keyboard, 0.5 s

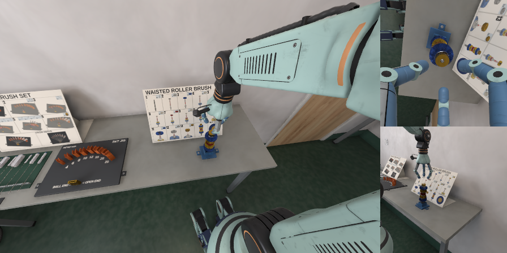R 98 394 340, -2 99 10, 8 -10 99, 51, tips 0 -34 146, 29 17 146, -29 17 146. Base. Camera 634, 0 77 64, 100 0 0

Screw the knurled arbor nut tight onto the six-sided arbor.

> d9 r40 s30 i16 j5
